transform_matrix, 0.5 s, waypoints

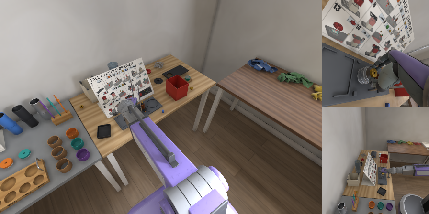R 714 -98 75, 3 -31 -95, 93 -34 14, 28, tips 13 26 121, 24 68 123, 6 70 123, -8 28 68, -17 30 60. Base. Camera 22 128 894, 55 -36 -75, -55 -84 0
matrix: 0.362 0.932 0.031 0.714 0.891 -0.336 -0.306 -0.098 -0.275 0.139 -0.951 0.075; gripper: 0.028; thumb: 0.013 0.026 0.121; index: 0.024 0.068 0.123; middle: 0.006 0.070 0.123; ring: -0.008 0.028 0.068; little: -0.017 0.030 0.060
base: 0.000 0.000 0.000

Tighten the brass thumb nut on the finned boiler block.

matrix: 0.053 0.988 0.142 0.713 0.963 -0.013 -0.269 -0.100 -0.264 0.151 -0.953 0.076; gripper: 0.029; thumb: 0.015 0.026 0.122; index: 0.024 0.069 0.123; ring: -0.009 0.031 0.077; little: -0.017 0.032 0.069
